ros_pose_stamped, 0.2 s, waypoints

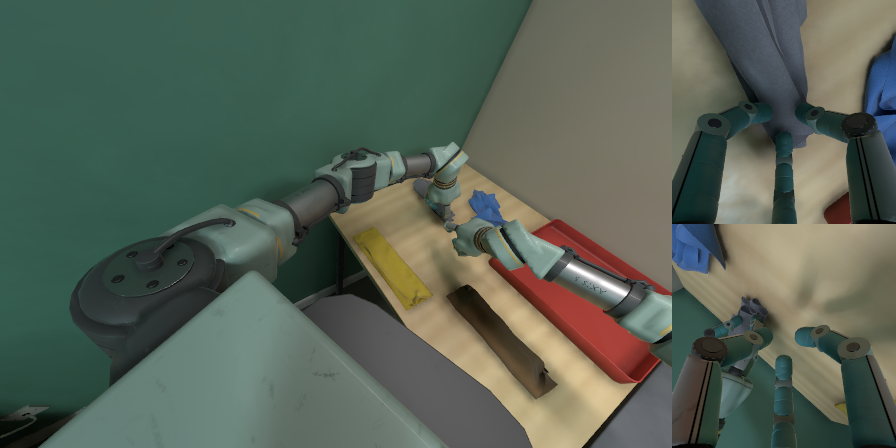R 611 30 69, 57 36 -74, -79 49 -37, 25, tips 0 -21 147, 18 10 147, -17 10 147. L 730 112 28, 35 -13 -93, 88 -29 37, 26, tips 0 21 146, 18 -10 147, -18 -10 147. Base. Camera 87 49 590, 49 41 -77, 64 -77 0
right_pose: {position: {x: 0.6109, y: 0.0303, z: 0.0692}, orientation: {x: -0.504, y: 0.785, z: -0.004, w: 0.361}}
right_gripper: {position: 0.0252}
right_thumb: {thumb_x: 0.0000, thumb_y: -0.0209, thumb_z: 0.1467}
right_index: {index_x: 0.0182, index_y: 0.0102, index_z: 0.1467}
right_middle: {middle_x: -0.0175, middle_y: 0.0099, middle_z: 0.1466}
left_pose: {position: {x: 0.7296, y: 0.1119, z: 0.0278}, orientation: {x: 0.795, y: 0.576, z: 0.105, w: 0.159}}
left_gripper: {position: 0.0259}
left_thumb: {thumb_x: 0.0000, thumb_y: 0.0210, thumb_z: 0.1465}
left_index: {index_x: 0.0182, index_y: -0.0103, index_z: 0.1468}
left_middle: {middle_x: -0.0182, middle_y: -0.0104, middle_z: 0.1465}
base: {forward: 0.0000, left: 0.0000, turn_left: 0.000}

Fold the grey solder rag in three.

right_pose: {position: {x: 0.6108, y: 0.0304, z: 0.0692}, orientation: {x: -0.504, y: 0.785, z: -0.004, w: 0.360}}
right_gripper: {position: 0.0255}
right_thumb: {thumb_x: 0.0000, thumb_y: -0.0207, thumb_z: 0.1466}
right_index: {index_x: 0.0179, index_y: 0.0108, index_z: 0.1466}
right_middle: {middle_x: -0.0174, middle_y: 0.0098, middle_z: 0.1467}
left_pose: {position: {x: 0.7291, y: 0.1122, z: 0.0209}, orientation: {x: 0.795, y: 0.576, z: 0.106, w: 0.160}}
left_gripper: {position: 0.0261}
left_thumb: {thumb_x: 0.0000, thumb_y: 0.0214, thumb_z: 0.1468}
left_index: {index_x: 0.0184, index_y: -0.0105, index_z: 0.1460}
left_middle: {middle_x: -0.0179, middle_y: -0.0105, middle_z: 0.1463}
